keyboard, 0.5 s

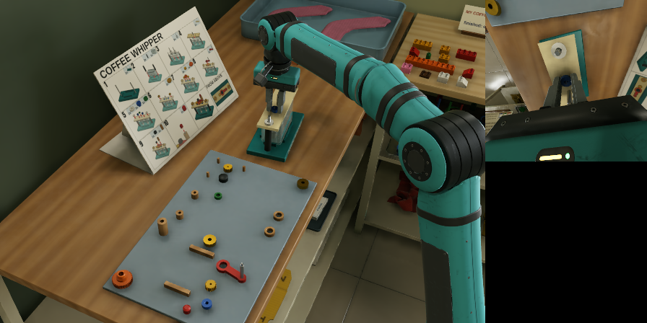R 91 858 1180, 0 100 0, -95 0 32, 19. Camera 980, 0 67 75, 100 -1 0

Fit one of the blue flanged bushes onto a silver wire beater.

> e20 x19
